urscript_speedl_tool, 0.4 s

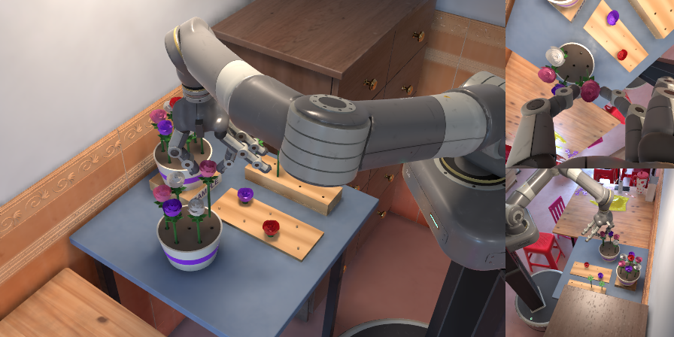R -97 769 912, 4 100 0, 100 -4 3, 34, tips 0 -30 176, 30 118 163, 0 28 178, -30 122 160. Base. Camera 1827, 0 65 76, 100 0 0

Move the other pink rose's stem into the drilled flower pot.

speedl(in_tool([0.002, -0.004, 0.062, -0.06, 0.00, 0.00]), a=5)
rq_move(202)
set_thumb([0.000, 0.000, 0.000])
set_index([0.000, 0.000, 0.000])
set_middle([0.000, 0.000, 0.000])
set_ring([0.000, 0.000, 0.000])
set_base([0.000, 0.000, 0.000])
